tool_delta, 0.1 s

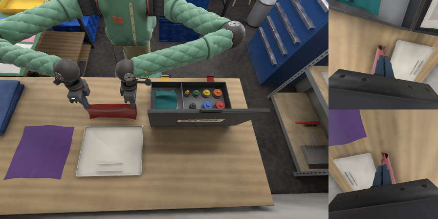R -361 709 348, 0 97 -23, -2 23 97, 2. L -127 709 354, 1 97 -23, 2 -23 -97, 2. Base. Camera 825, 4 91 42, 100 -4 0

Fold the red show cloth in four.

R500524504508500500498 L500475504492500500499 B500500500
